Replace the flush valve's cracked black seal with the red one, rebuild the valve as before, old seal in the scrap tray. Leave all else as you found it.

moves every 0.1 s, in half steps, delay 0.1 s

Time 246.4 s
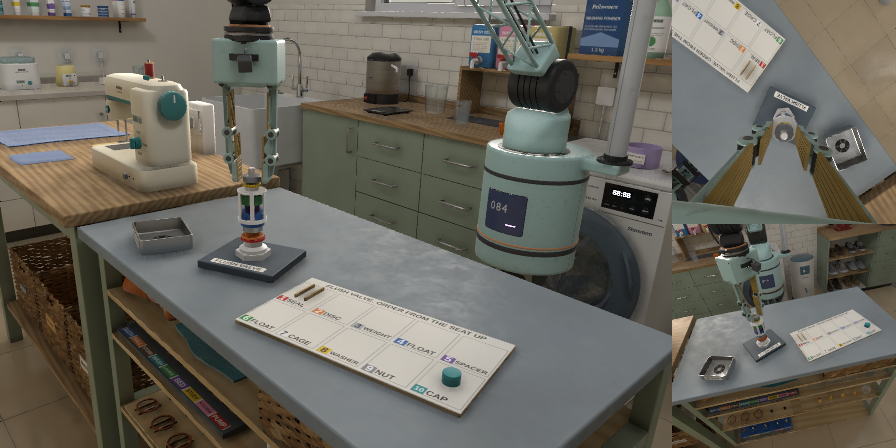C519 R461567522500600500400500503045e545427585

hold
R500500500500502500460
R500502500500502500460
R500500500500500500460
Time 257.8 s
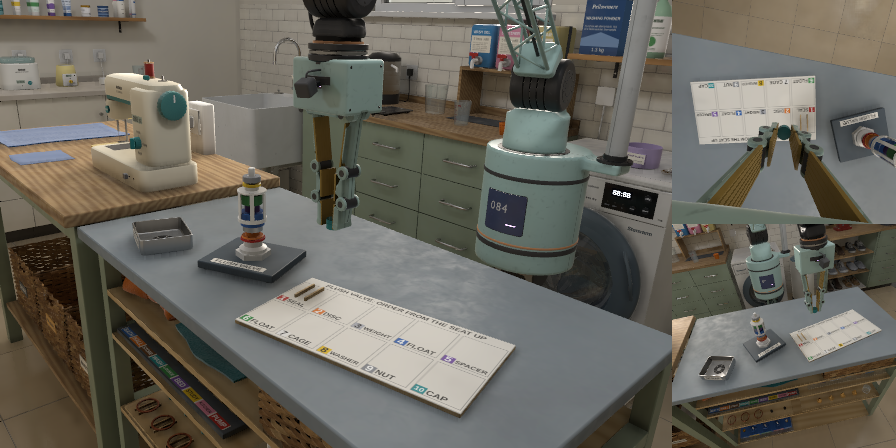C519 R500571475500600499430501571023e565431558

R433460580
R434460582
R434460582
R432466583
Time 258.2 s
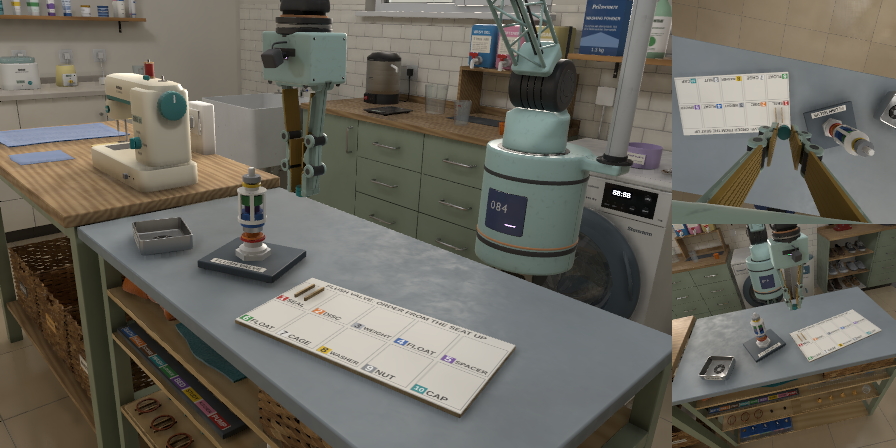C519 R487562491500600499430501571023e559426570

R431474584
R429482585
R429492585
R433498580
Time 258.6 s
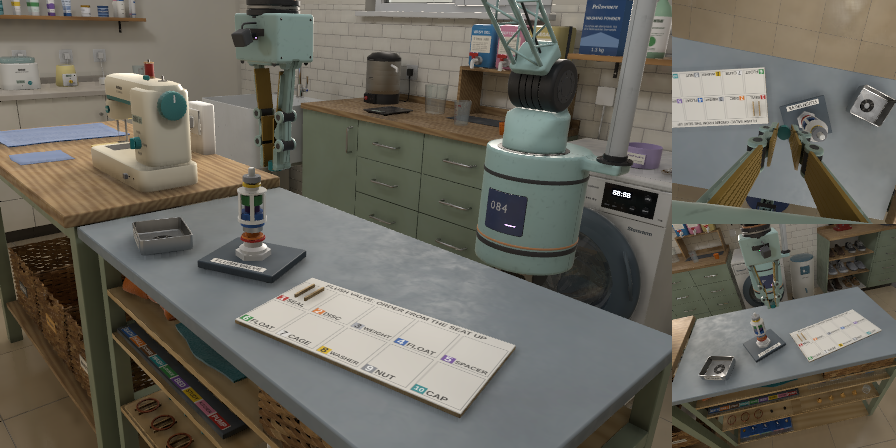C519 R473556509501600499430501571023e553423580

R448510563
R466518539
R485516517
hold
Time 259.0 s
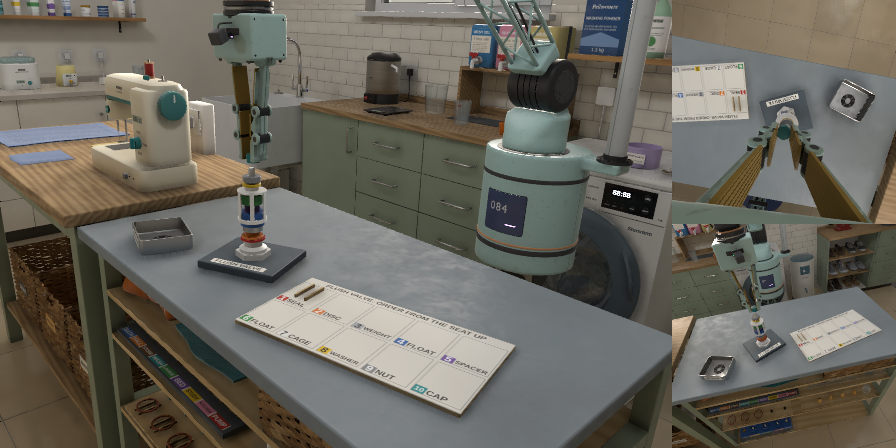C519 R461557522501600499430502571023e547423587

hold
hold
R502508499
R500516500500498500500
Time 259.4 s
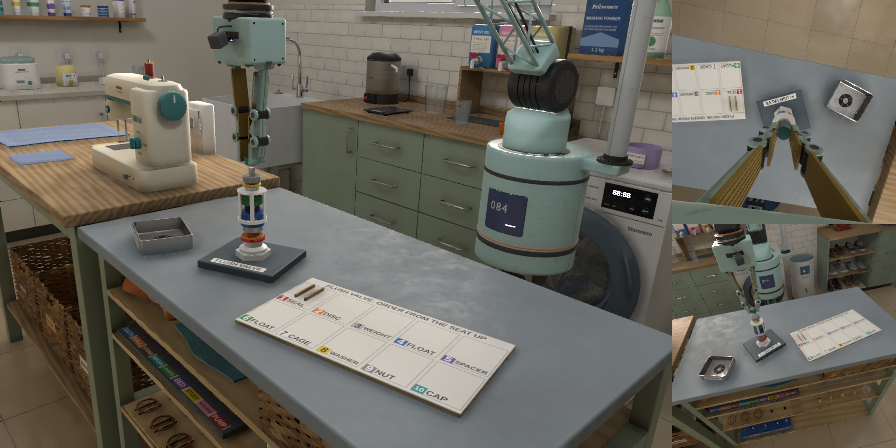C519 R461558522500600500430500571023e547424586

R499520498
R499516498
R500514500
R500512500
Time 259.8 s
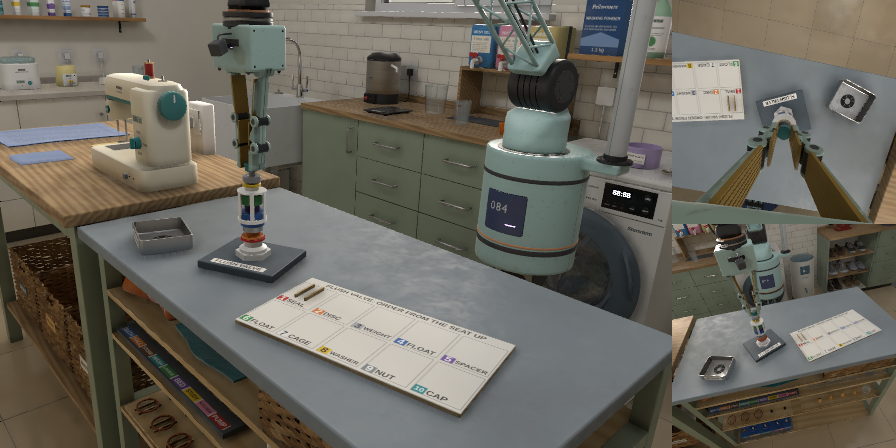C519 R461562522500600500429500571023e546425586

R500514500
R500520500
hold
hold
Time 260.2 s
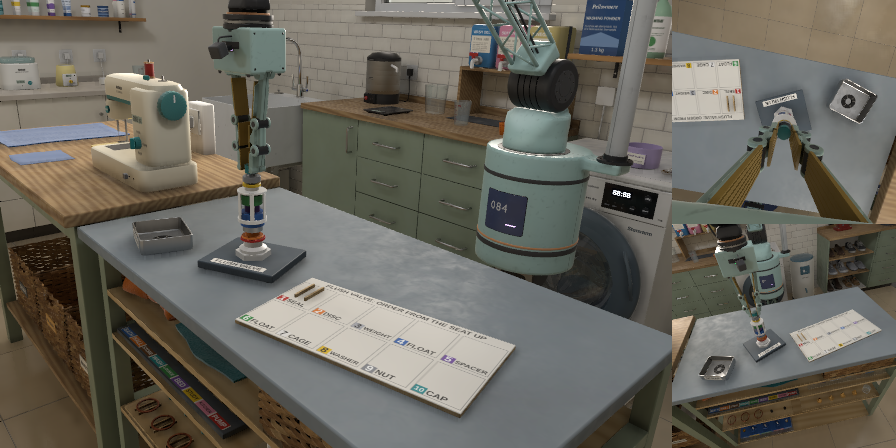C519 R461562522500600500429500571023e546425585

R500514500
R500508500
R500502500
R500498500
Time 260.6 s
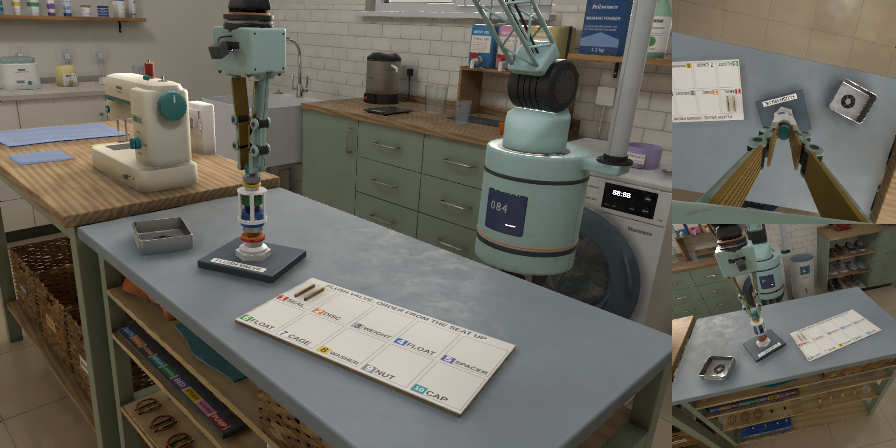C519 R461562522500600500429500571023e546425585

R500496500
hold
hold
R500500500
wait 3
R500500500500500500516
hold
hold
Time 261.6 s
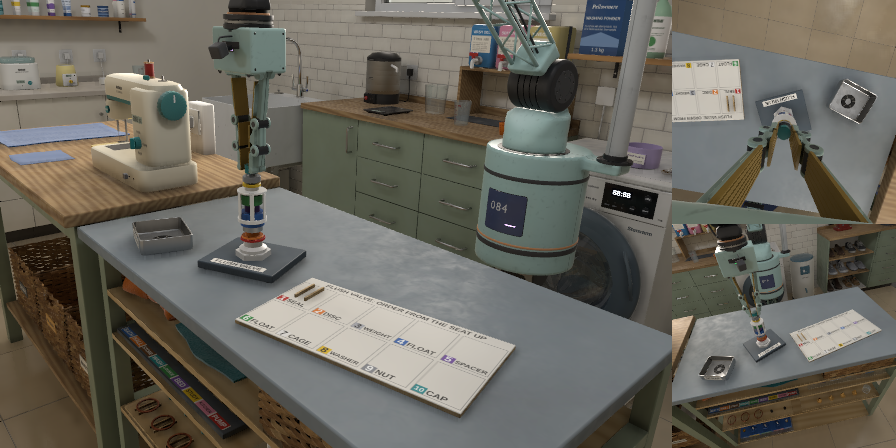C519 R461562522500600500429500571023e546425585

hold
hold
hold
R500490500500500500530
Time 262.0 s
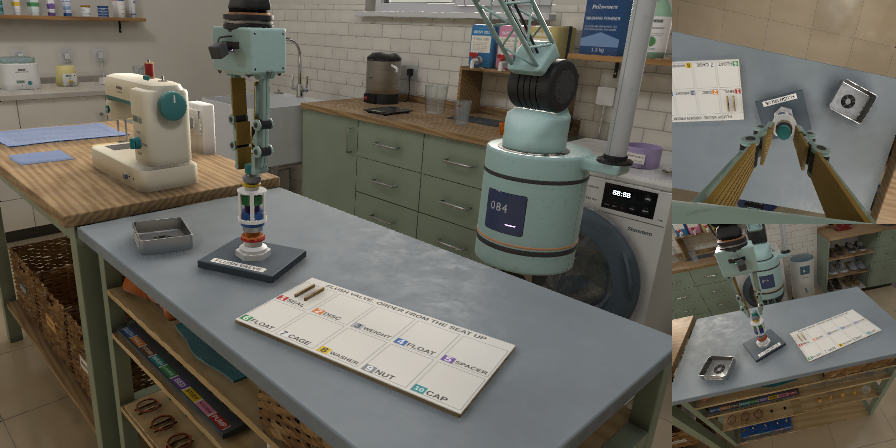C519 R461562522500600500429500571040e546425585

R500468500
R507444507
R523430523
R542432542
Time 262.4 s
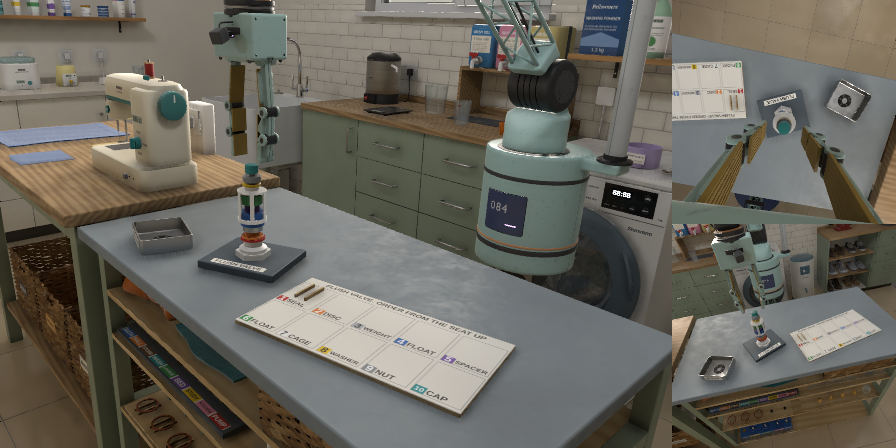C519 R462555523500600500429500571070e548422587

R559448561
R564468565
R555482555
R537488535
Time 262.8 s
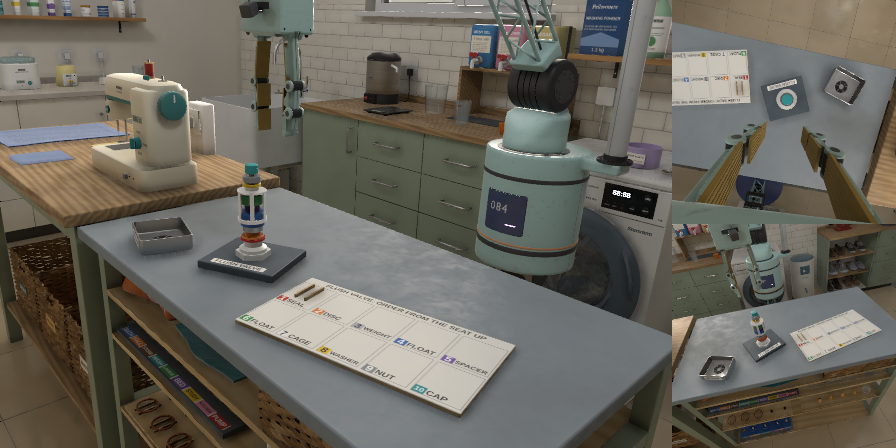C519 R474545535498600499429500571070e559409597

R517496518
hold
hold
hold
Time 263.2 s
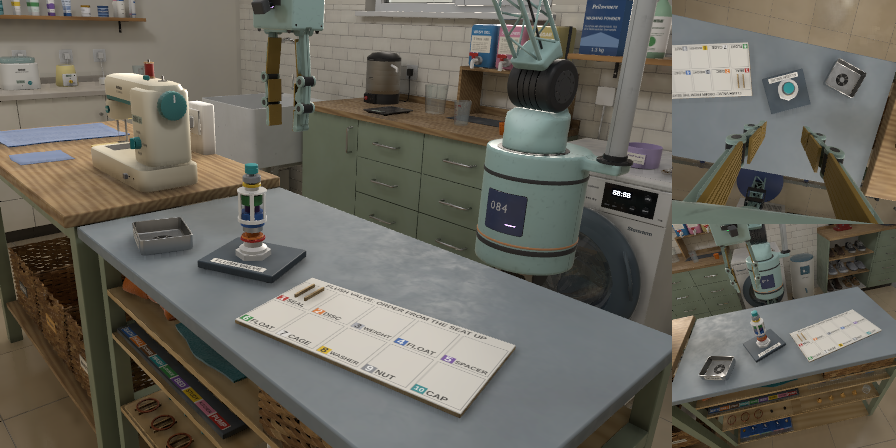C519 R477544538499600499429500571070e563405600

hold
hold
hold
hold
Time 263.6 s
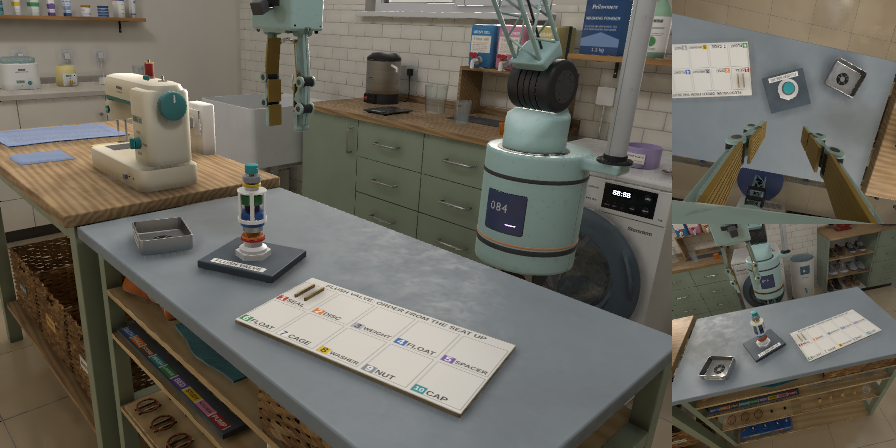C519 R477544538500600500429500571070e563406600

hold
hold
hold
hold
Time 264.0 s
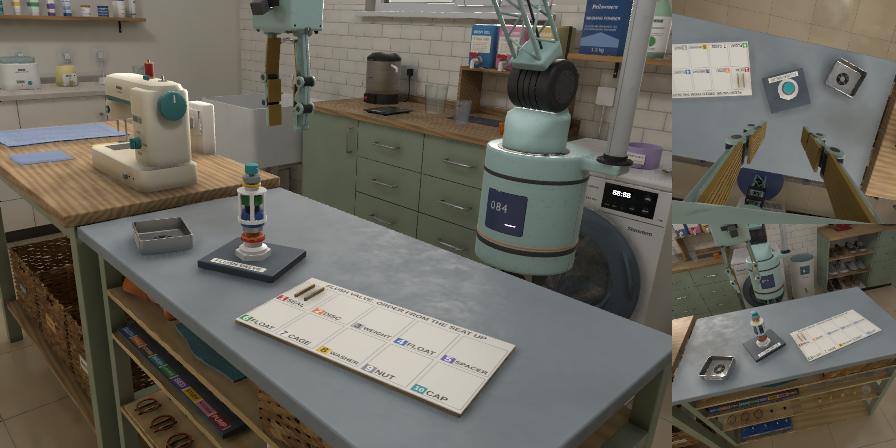C519 R477544538500600500429500571070e563406600

hold
hold
hold
hold
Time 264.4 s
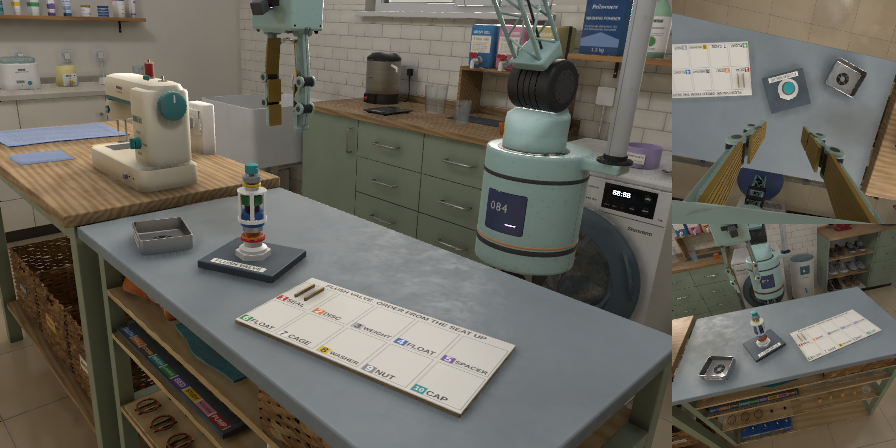C519 R477544538500600500429500571070e563406600

done
